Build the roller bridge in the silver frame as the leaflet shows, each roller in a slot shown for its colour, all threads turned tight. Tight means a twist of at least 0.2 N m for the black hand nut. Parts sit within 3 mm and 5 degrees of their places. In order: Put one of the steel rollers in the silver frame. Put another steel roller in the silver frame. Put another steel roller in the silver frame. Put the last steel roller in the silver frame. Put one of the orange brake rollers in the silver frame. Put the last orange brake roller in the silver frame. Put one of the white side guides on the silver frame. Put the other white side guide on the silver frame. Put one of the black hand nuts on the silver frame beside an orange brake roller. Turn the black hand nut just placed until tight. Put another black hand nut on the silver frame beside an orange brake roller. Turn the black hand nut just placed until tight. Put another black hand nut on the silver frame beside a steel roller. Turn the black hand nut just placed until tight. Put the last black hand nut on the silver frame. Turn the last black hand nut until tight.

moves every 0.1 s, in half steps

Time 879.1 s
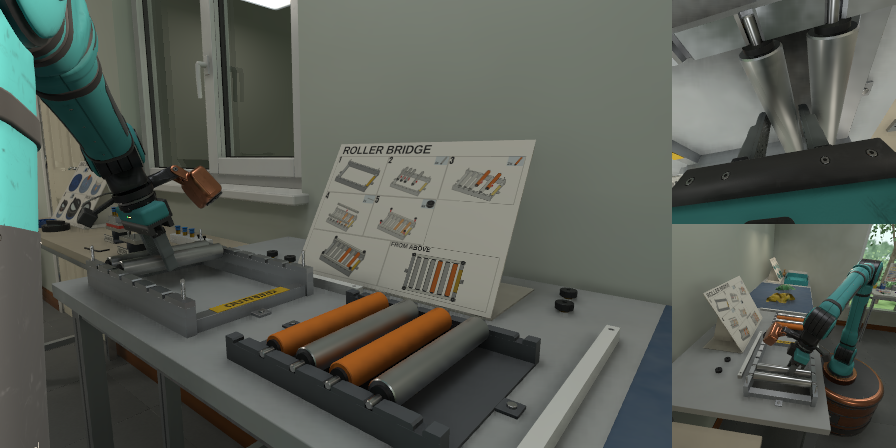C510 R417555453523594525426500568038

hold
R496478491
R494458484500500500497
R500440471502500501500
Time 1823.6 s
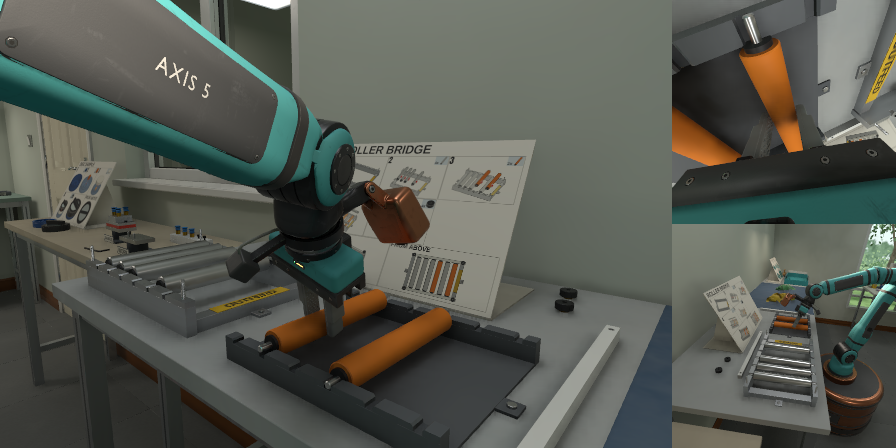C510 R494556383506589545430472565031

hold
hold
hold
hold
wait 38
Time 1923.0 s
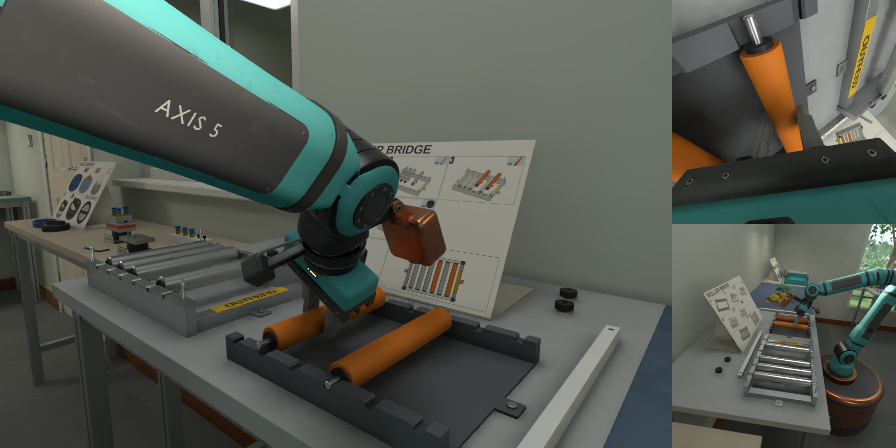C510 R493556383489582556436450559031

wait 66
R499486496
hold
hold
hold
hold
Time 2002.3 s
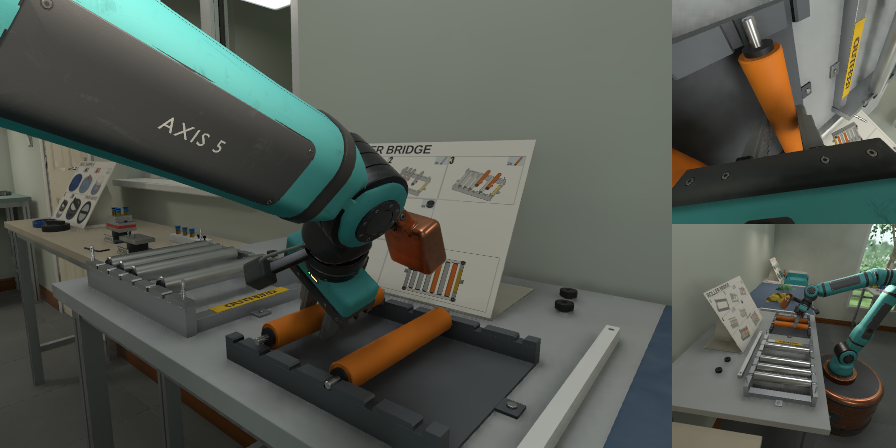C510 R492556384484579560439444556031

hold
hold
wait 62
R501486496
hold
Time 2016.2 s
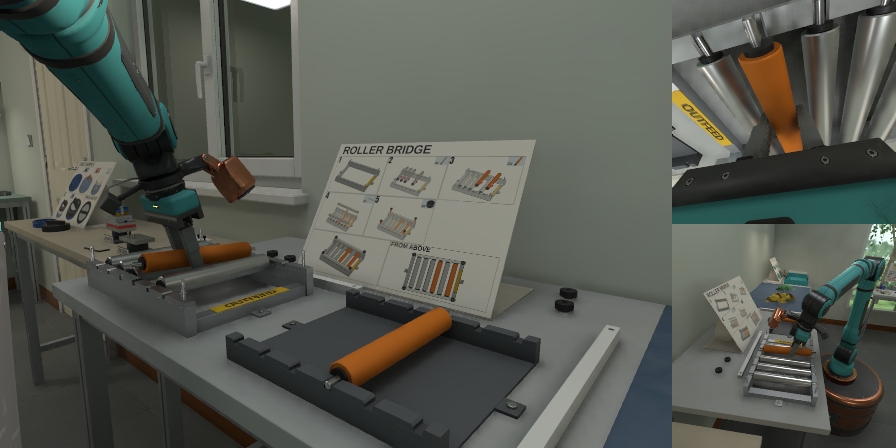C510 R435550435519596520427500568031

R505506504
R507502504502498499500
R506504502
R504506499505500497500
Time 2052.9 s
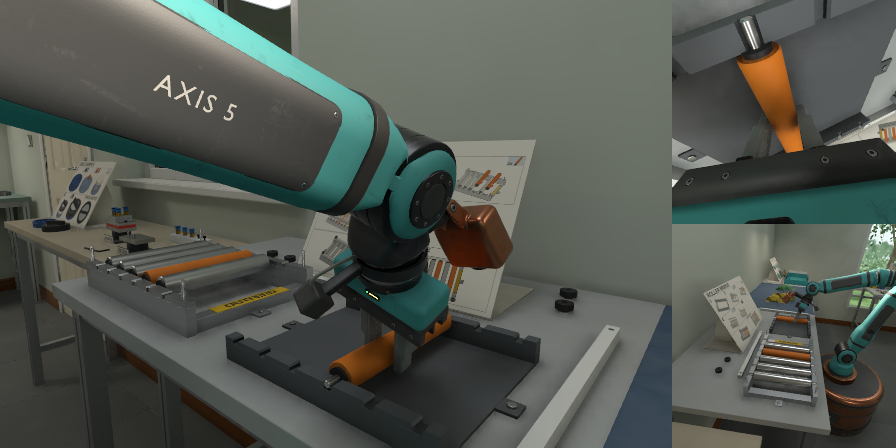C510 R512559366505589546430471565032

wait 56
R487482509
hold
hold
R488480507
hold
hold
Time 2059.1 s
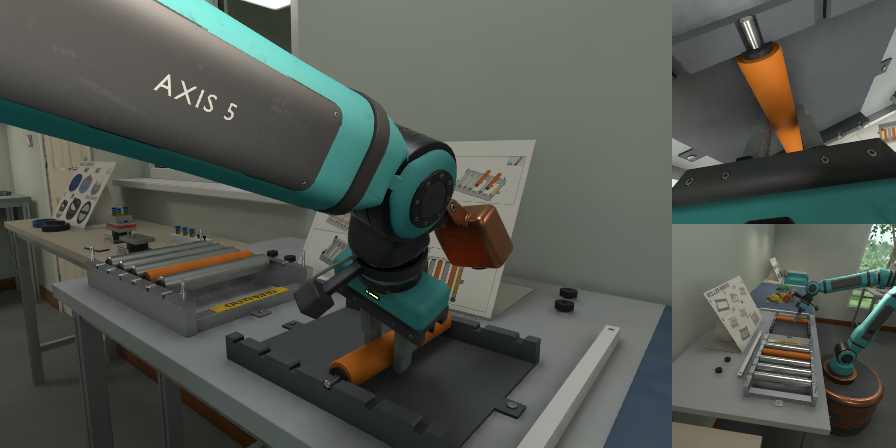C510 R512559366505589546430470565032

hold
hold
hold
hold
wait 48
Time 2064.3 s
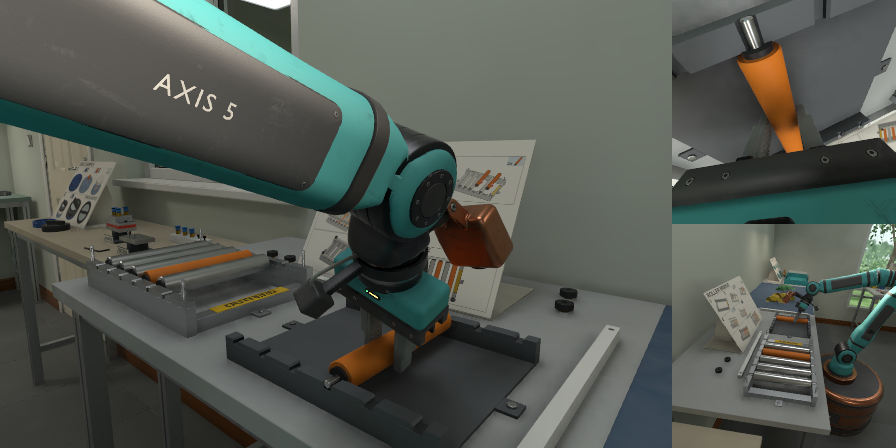C510 R512559366505589546430470565031

hold
hold
hold
hold
hold
hold
hold
hold
hold
hold
hold
hold
hold
hold
hold
hold
hold
hold
hold
hold
hold
hold
hold
R488480507
hold
hold
R488478507
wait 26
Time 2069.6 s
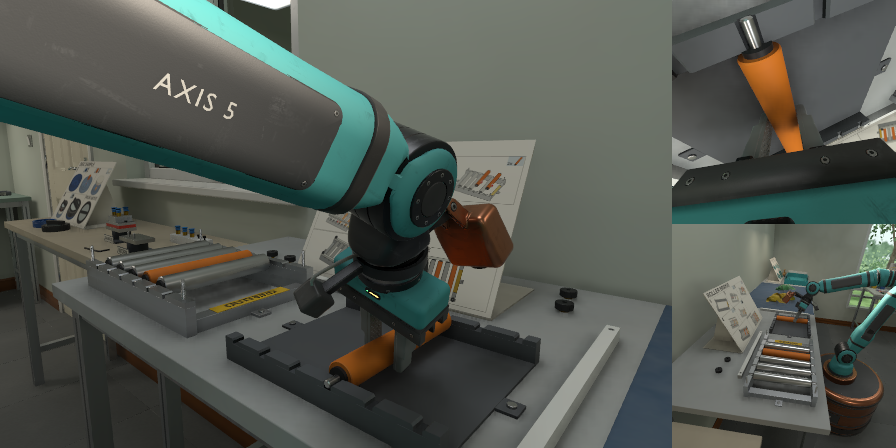C510 R512559366505589546430470565031

hold
hold
hold
hold
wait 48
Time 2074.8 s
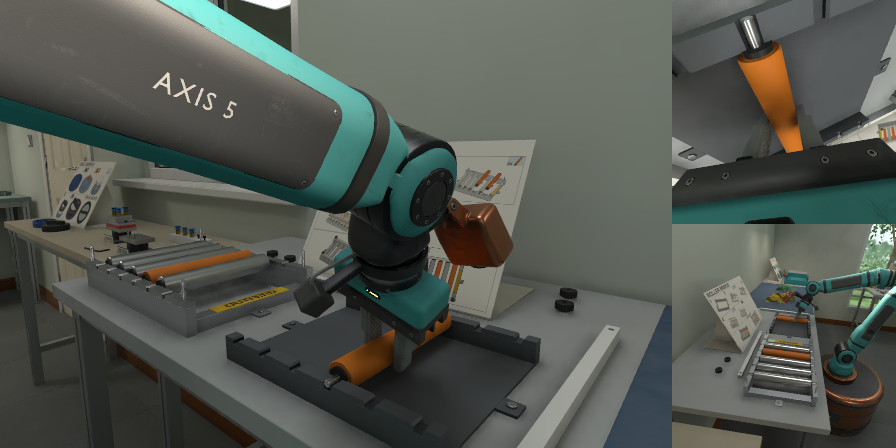C510 R512559366505589546430470565031

hold
hold
R490478508
hold
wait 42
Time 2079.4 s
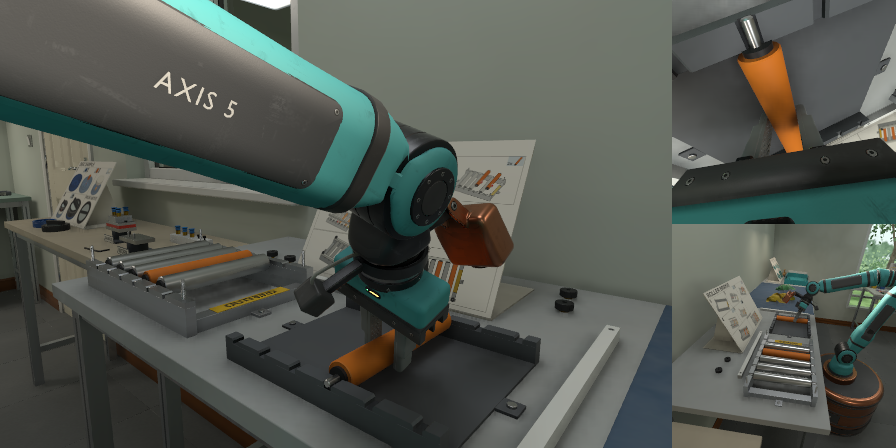C510 R512559366505589546430470565031

hold
hold
hold
hold
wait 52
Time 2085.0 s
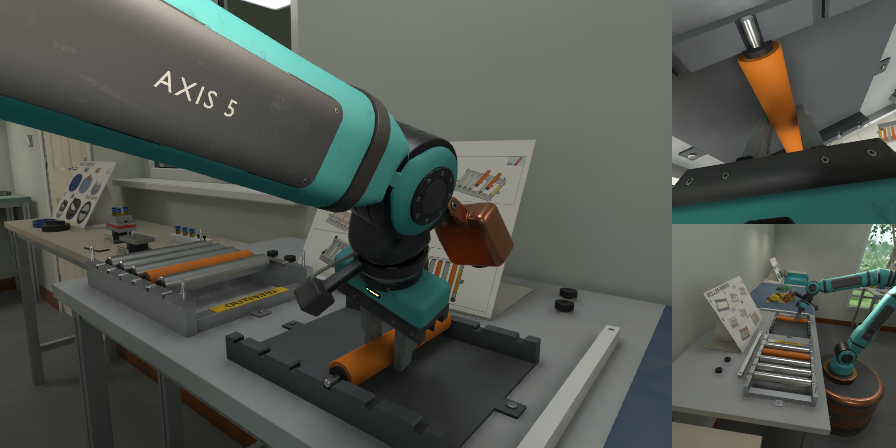C510 R512559366505589546430471565031

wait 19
R487480509
hold
hold
hold
hold
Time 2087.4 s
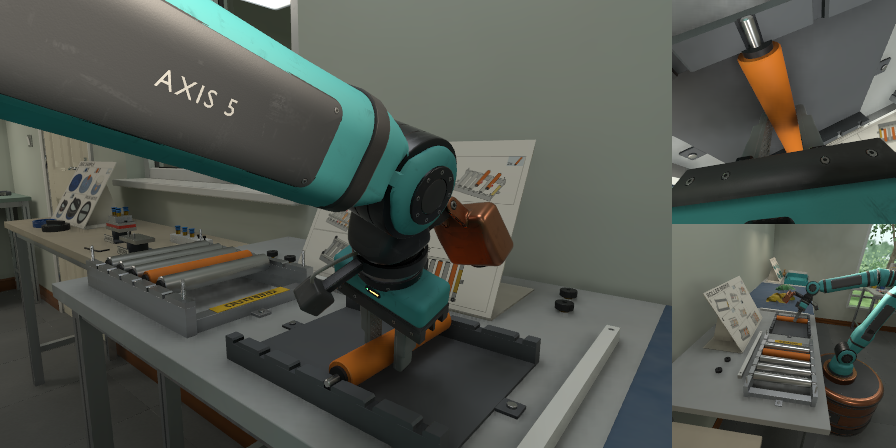C510 R512558366505589545430471565032

hold
hold
hold
hold
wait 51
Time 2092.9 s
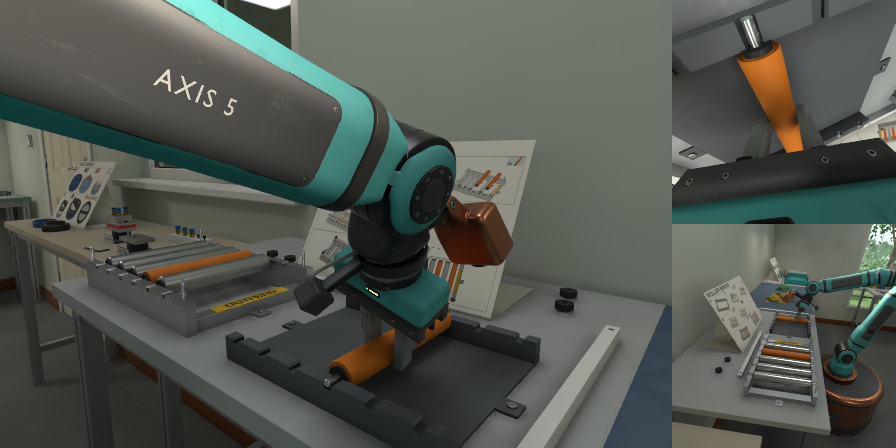C510 R512558366505589545430471565032

hold
hold
hold
hold
hold
hold
hold
hold
hold
hold
hold
hold
hold
hold
hold
hold
hold
hold
hold
hold
R489480509
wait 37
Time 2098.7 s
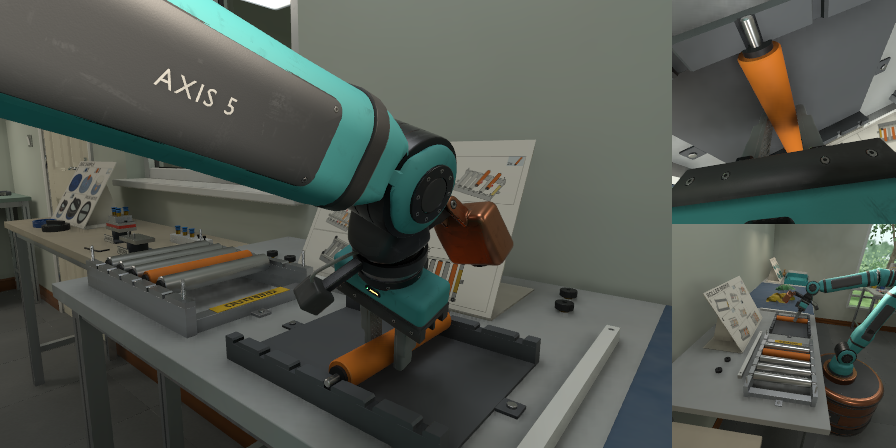C510 R512558366505589545430471565031

hold
hold
hold
hold
hold
hold
hold
hold
hold
hold
hold
hold
hold
hold
hold
R489480509
hold
hold
R490478508
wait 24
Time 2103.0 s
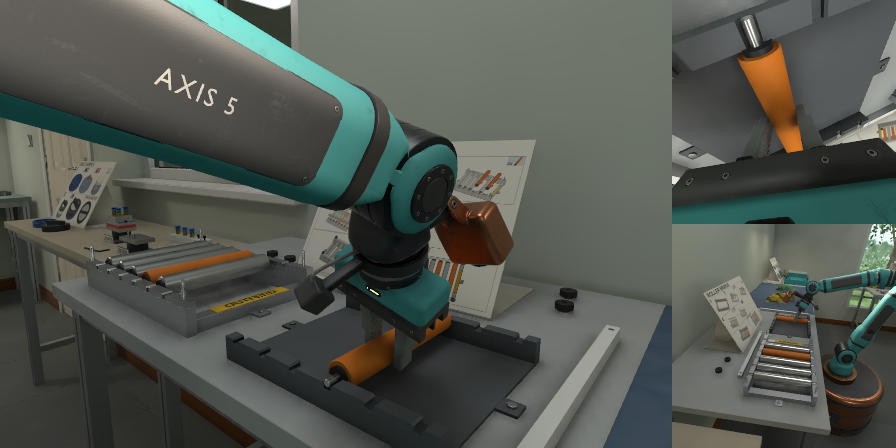C510 R512558366505589545430471565031

hold
hold
hold
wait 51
R487478509
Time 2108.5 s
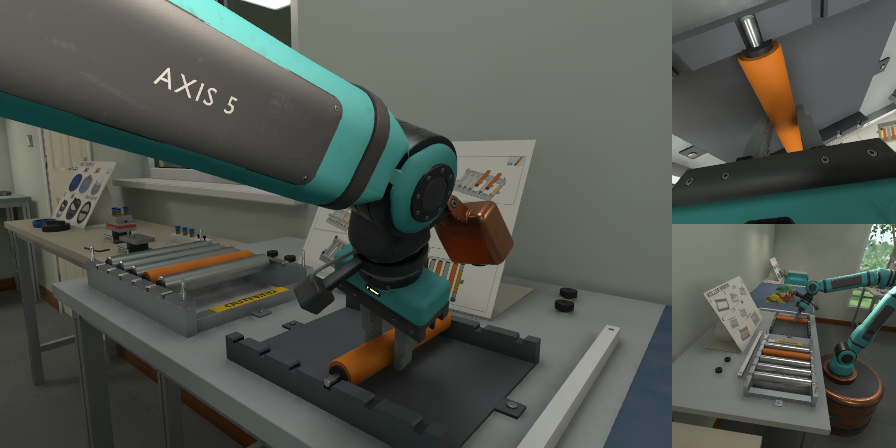C510 R512558366505589545430471565031

hold
hold
hold
hold
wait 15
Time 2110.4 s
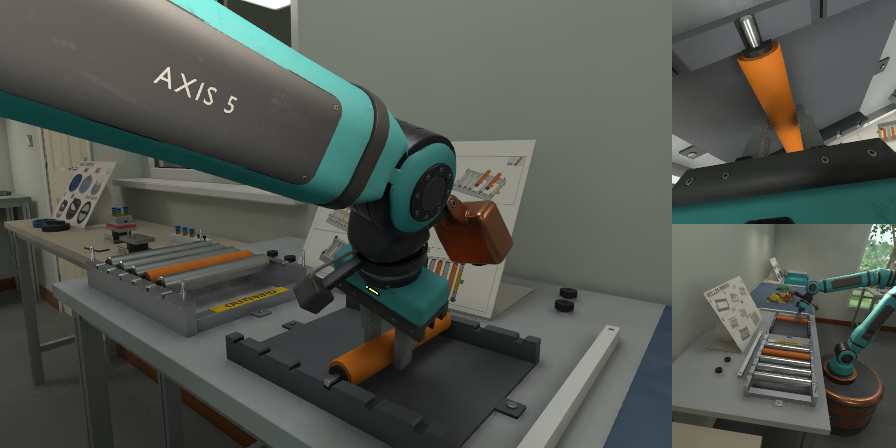C510 R512558366505589545430471565032

hold
hold
hold
hold
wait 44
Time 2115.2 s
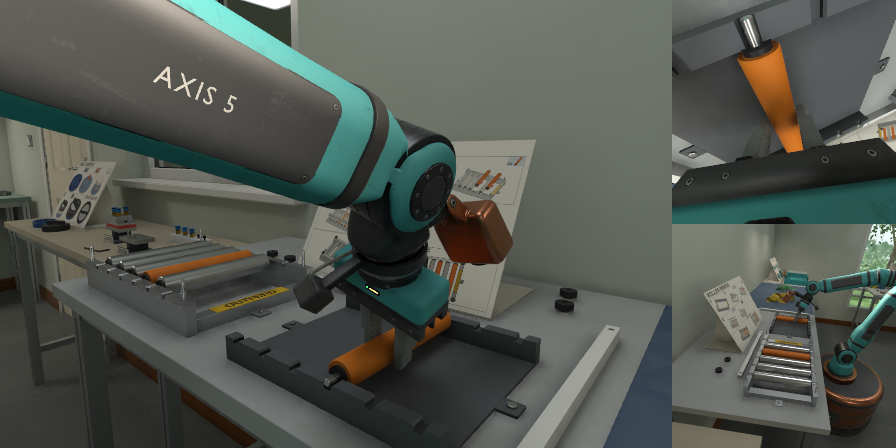C510 R512558366505589545430471565032

hold
hold
hold
hold
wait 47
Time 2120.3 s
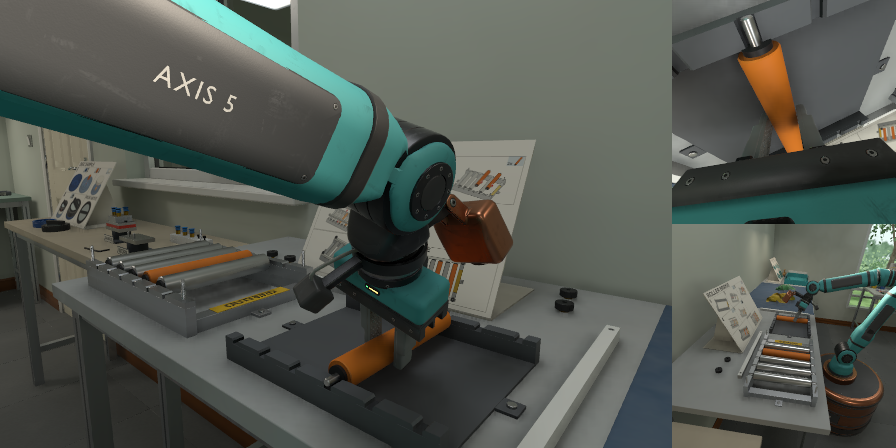C510 R512558366505589545430471565032

hold
hold
hold
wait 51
R490480508
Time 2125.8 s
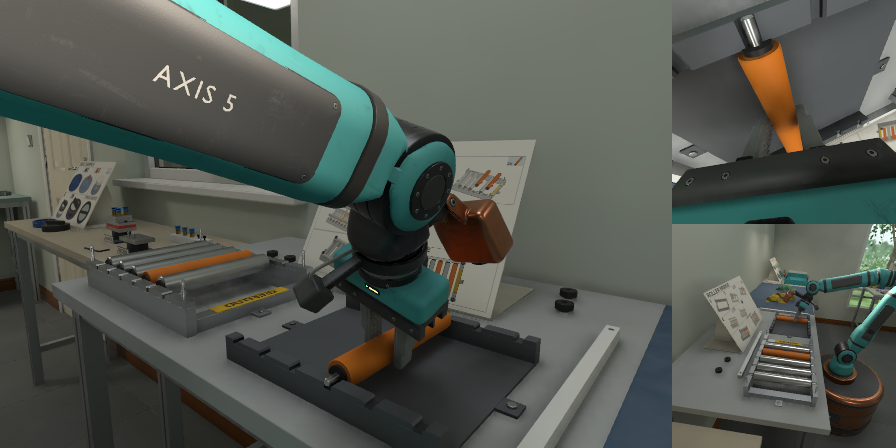C510 R512558366505589545430471565031

hold
hold
hold
hold
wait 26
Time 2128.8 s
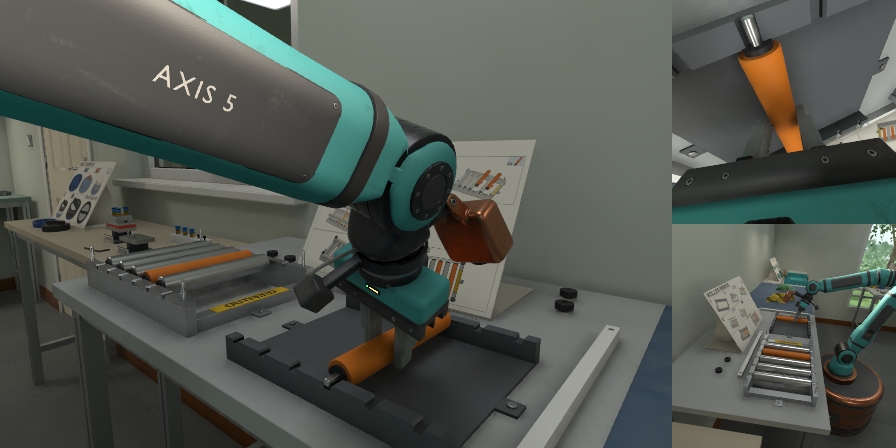C510 R512558366505589545430471565031

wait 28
R490480508
hold
hold
hold
hold
hold
hold
hold
hold
hold
hold
hold
hold
hold
hold
hold
hold
hold
hold
hold
hold
R489478509
hold
hold
hold
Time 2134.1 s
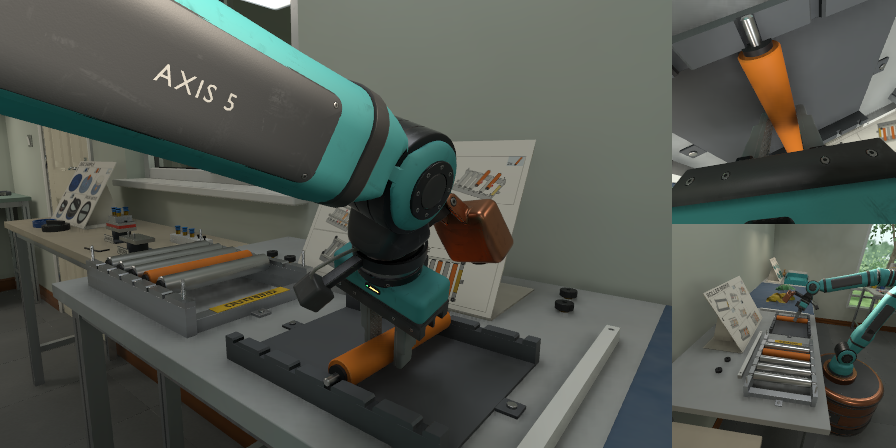C510 R512558366505589545430471565032

hold
hold
hold
hold
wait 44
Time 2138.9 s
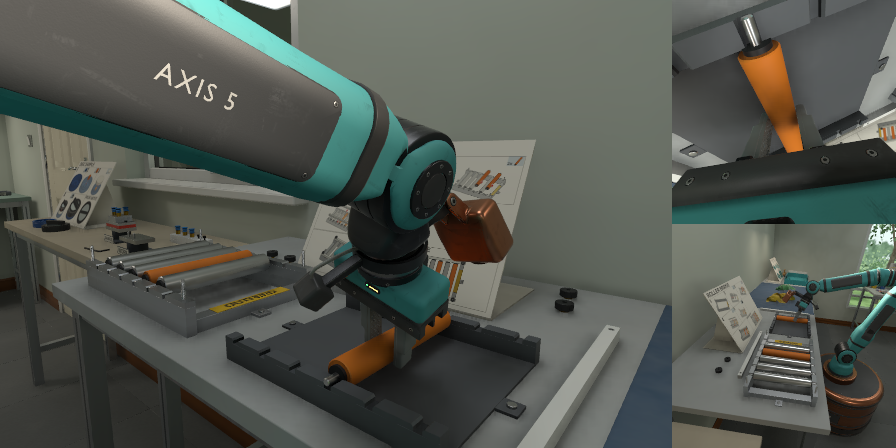C510 R512558366505589545430471565032

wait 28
R488478507
hold
hold
hold
hold
hold
hold
hold
hold
hold
hold
hold
hold
hold
hold
hold
hold
hold
hold
hold
hold
hold
hold
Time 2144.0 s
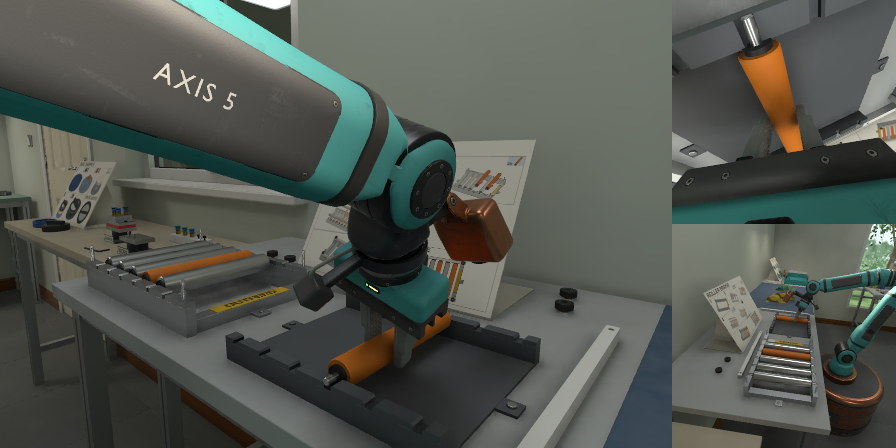C510 R512557366505589545430471565032

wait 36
R488478507
hold
hold
hold
hold
hold
hold
hold
hold
hold
hold
hold
hold
hold
hold
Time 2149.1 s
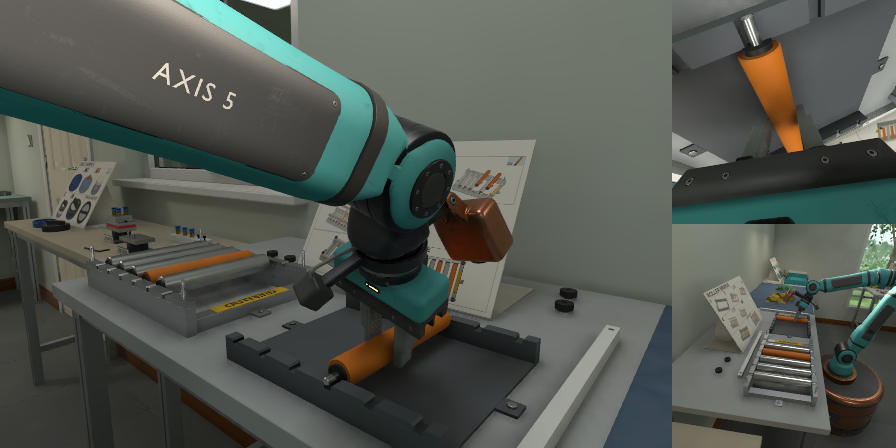C510 R512557366505589545430471565032

hold
hold
hold
hold
hold
hold
hold
hold
hold
R490478508
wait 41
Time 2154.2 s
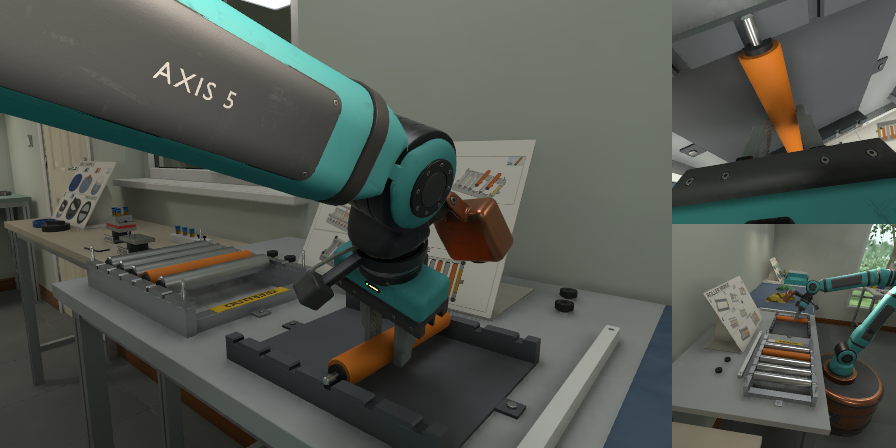C510 R512557366505589545430471565032

hold
hold
hold
hold
hold
hold
hold
hold
hold
hold
hold
hold
hold
hold
hold
R489478509
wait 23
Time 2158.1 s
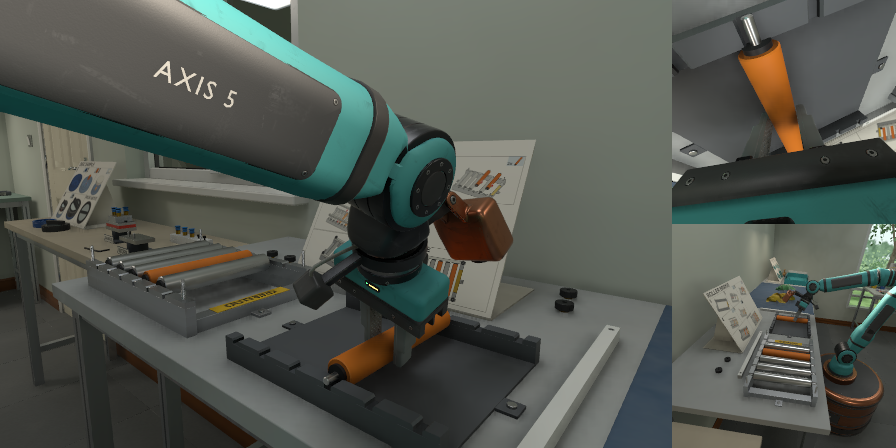C510 R512557366505589545430471565032

hold
R490480508
hold
hold
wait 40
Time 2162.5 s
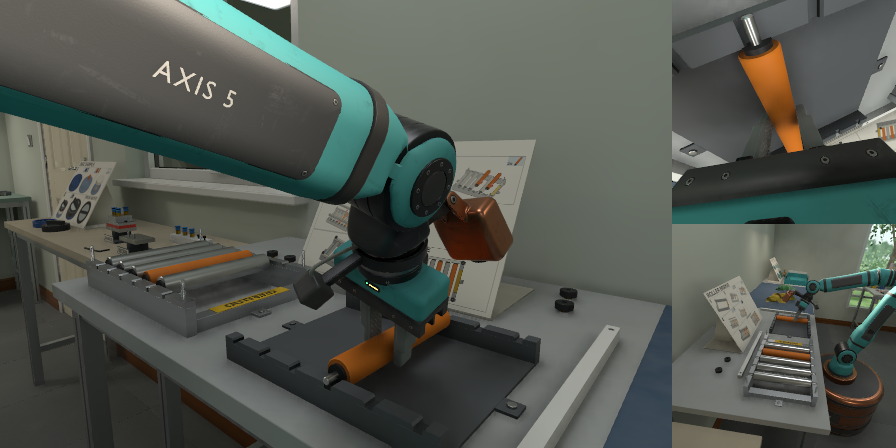C510 R512557366505589545430471565032

hold
hold
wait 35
R487480509
hold
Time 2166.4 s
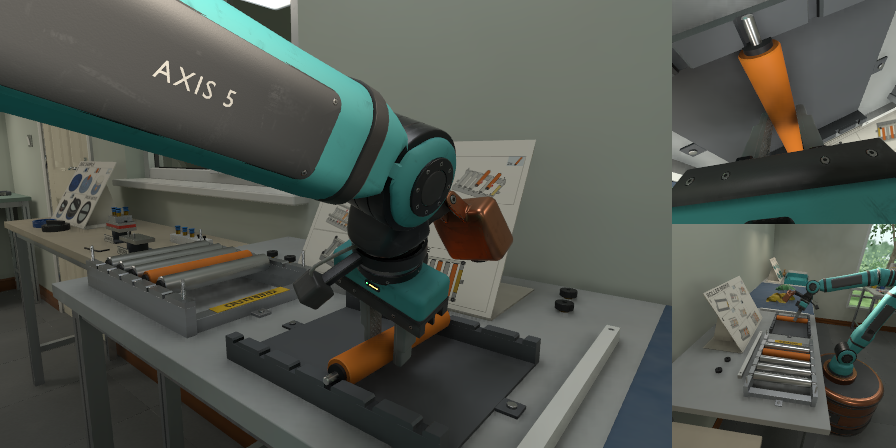C510 R512557366505589545430471565032

hold
hold
hold
hold
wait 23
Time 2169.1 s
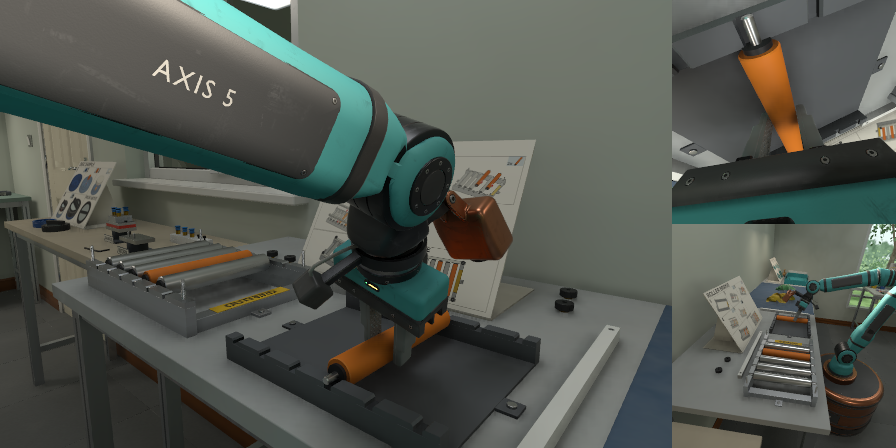C510 R512557366506589545430471565032

hold
hold
hold
hold
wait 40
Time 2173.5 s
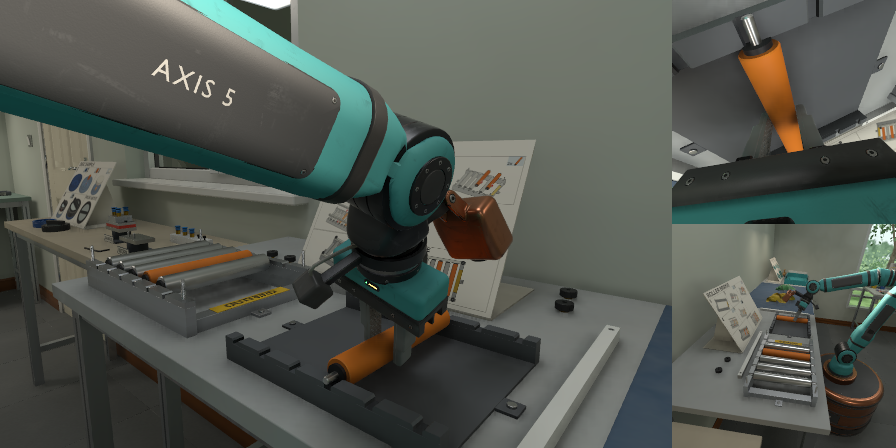C510 R512557366506589545430471565032

hold
hold
hold
hold
hold
hold
hold
R488480507
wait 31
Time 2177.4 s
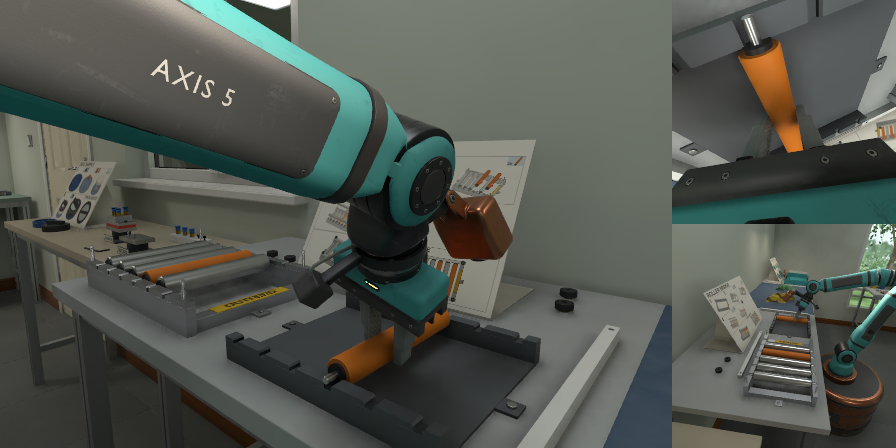C510 R512557366505589545430471565032

R488480507
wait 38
R488480507
hold
hold
hold
hold
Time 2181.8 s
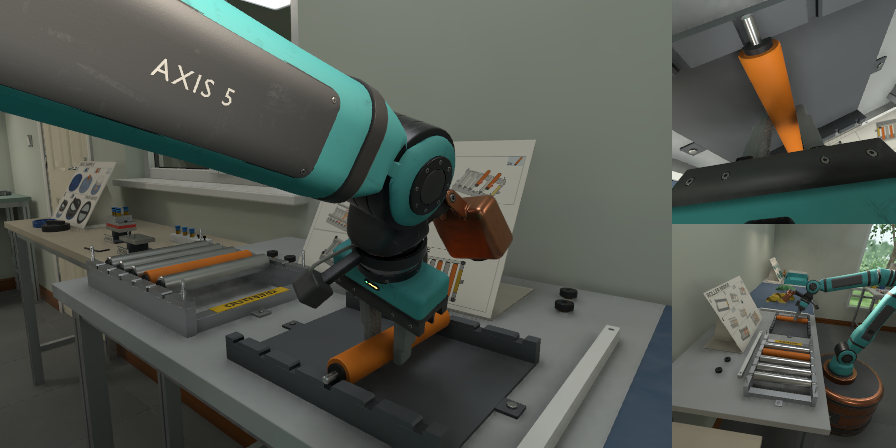C510 R512557366505589545430471565032

hold
hold
hold
hold
hold
hold
hold
R488478507
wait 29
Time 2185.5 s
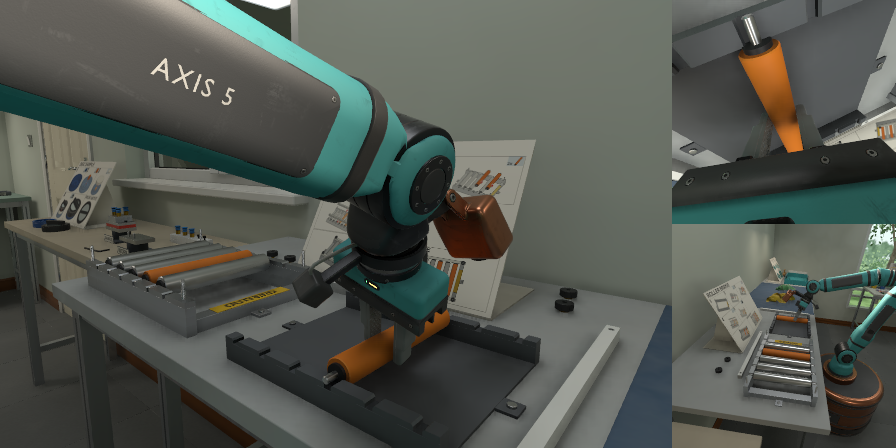C510 R512557366505589545430471565032

hold
hold
hold
hold
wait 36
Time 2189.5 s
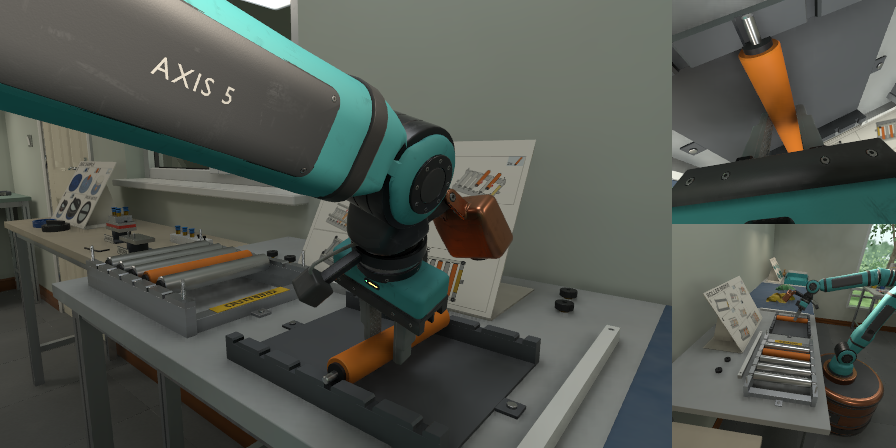C510 R512557366505589545430471565031

hold
hold
hold
hold
hold
hold
hold
hold
hold
hold
hold
R487478509
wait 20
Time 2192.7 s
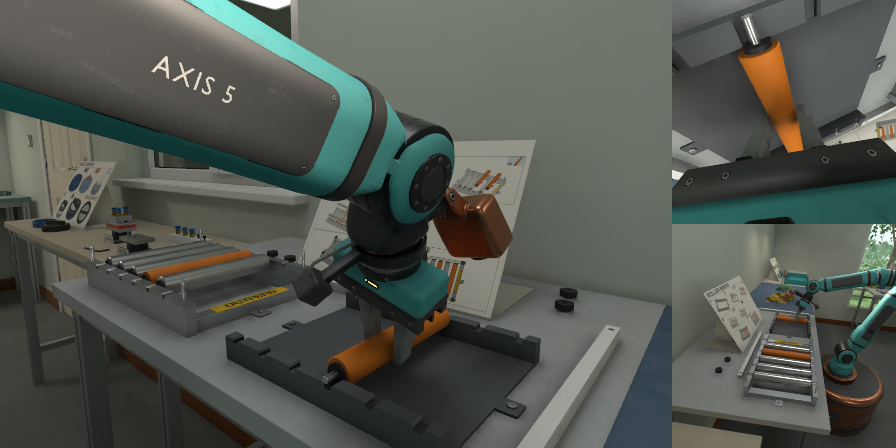C510 R512556366505589545430471566032

hold
hold
hold
hold
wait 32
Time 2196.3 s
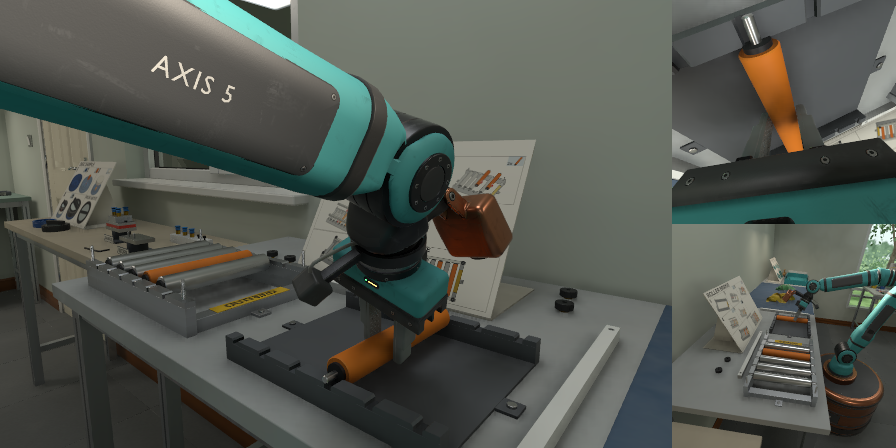C510 R512556366506589545430471565032

hold
hold
hold
hold
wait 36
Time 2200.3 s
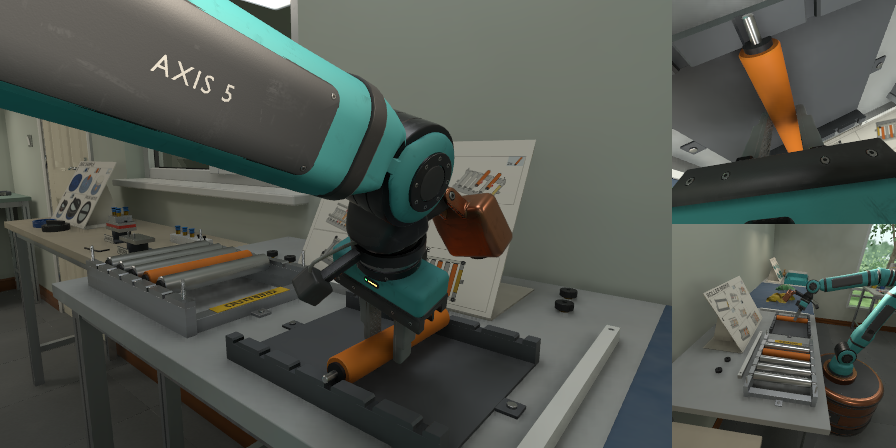C510 R512556366506589545430471565031

hold
hold
hold
hold
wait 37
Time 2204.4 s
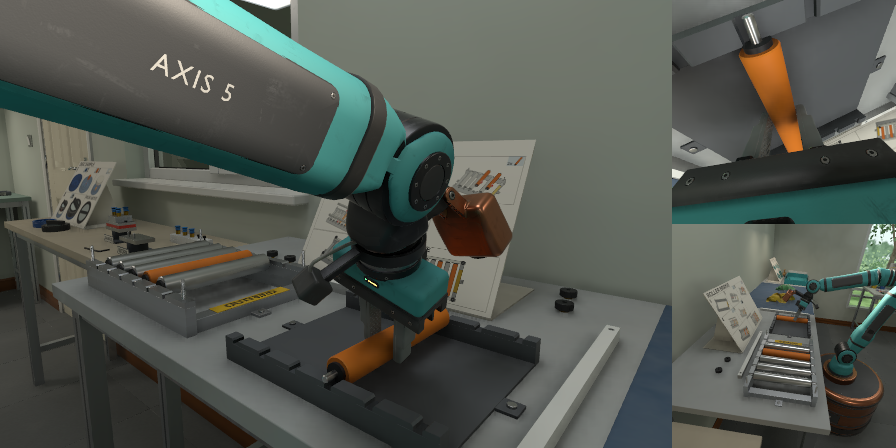C510 R512556366506589545430471565031

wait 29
R488480507
hold
hold
hold
hold
hold
hold
hold
hold
hold
hold
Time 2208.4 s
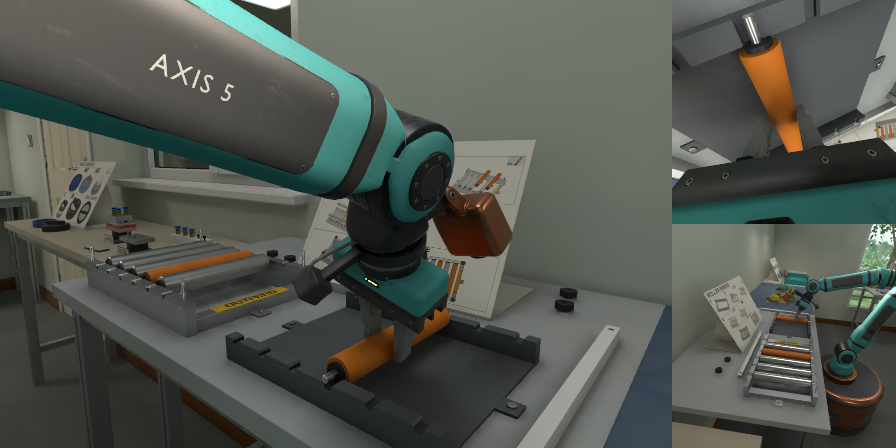C510 R512556366506589545430471565031

hold
hold
hold
hold
hold
hold
hold
hold
hold
hold
hold
hold
hold
hold
hold
hold
hold
hold
hold
hold
hold
R488480507
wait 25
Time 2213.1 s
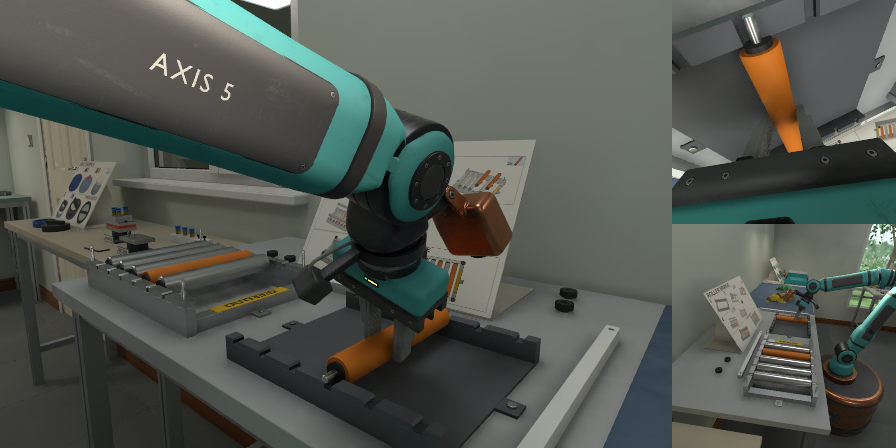C510 R512556366506589545430471565031

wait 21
R488480507
hold
hold
hold
R490478508
hold
hold
hold
hold
hold
hold
hold
hold
hold
hold
hold
hold
hold
hold
hold
hold
hold
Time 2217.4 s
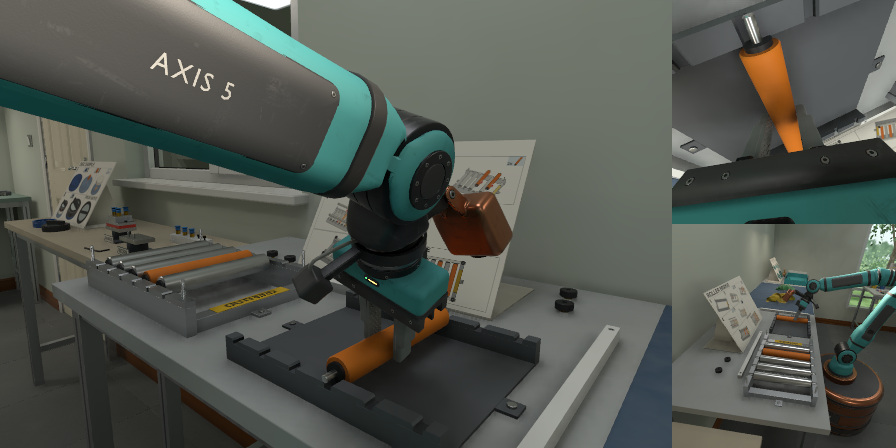C510 R512556366505589545430471565031

hold
hold
hold
hold
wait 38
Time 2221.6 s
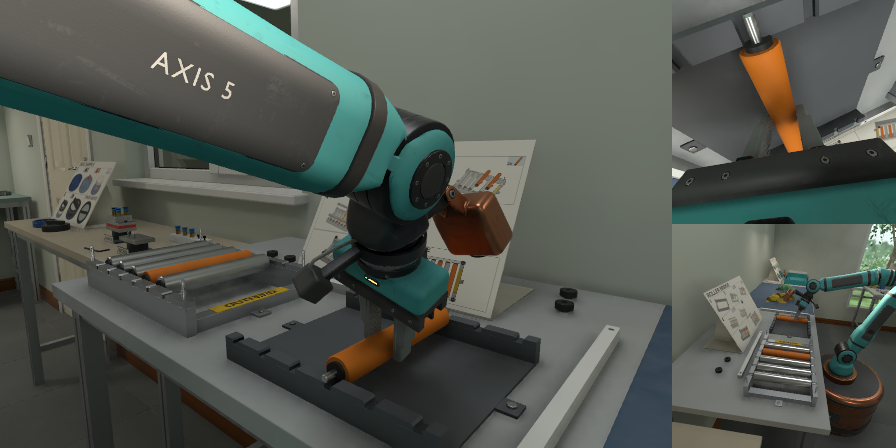C510 R512556366505589545430471565031

hold
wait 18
R487480509
hold
hold
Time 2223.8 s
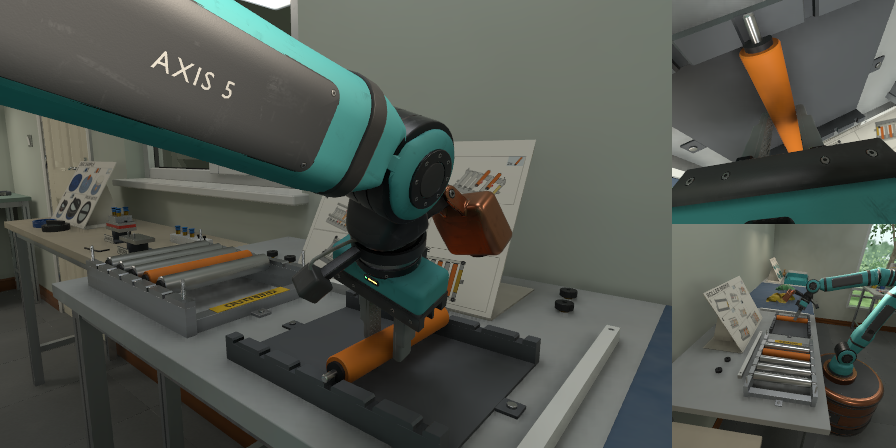C510 R512556366506589545430472565031

hold
hold
hold
hold
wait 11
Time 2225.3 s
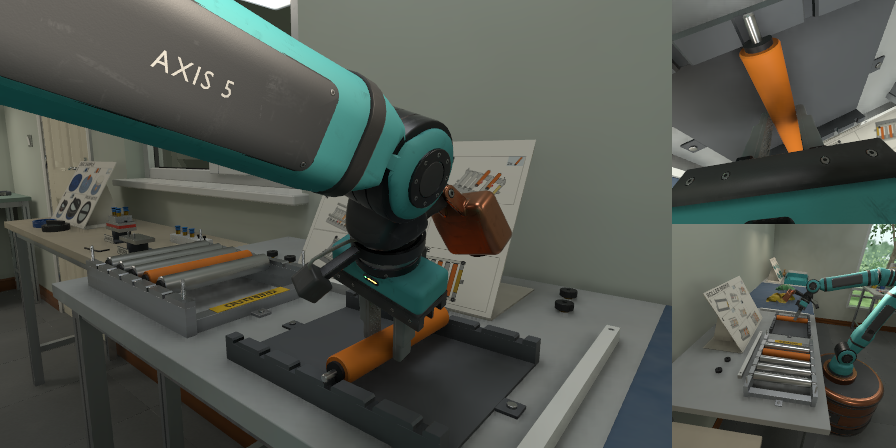C510 R512556366506589545430472565031

hold
hold
hold
hold
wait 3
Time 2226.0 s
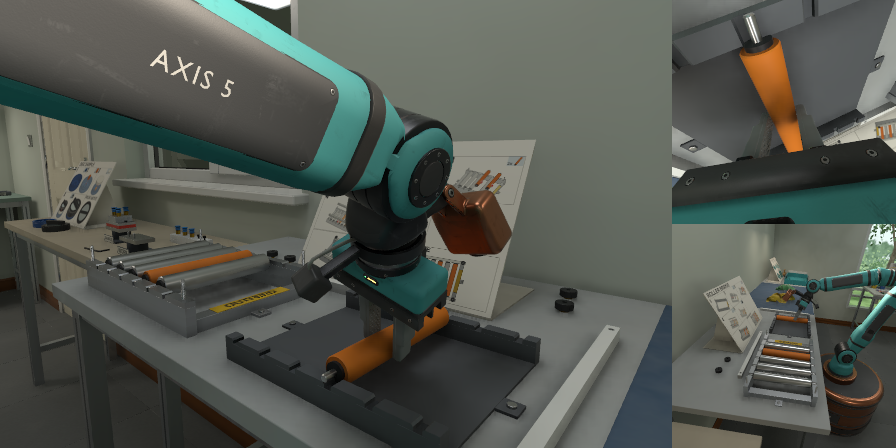C510 R512556366506589545430472565031

hold
hold
hold
hold
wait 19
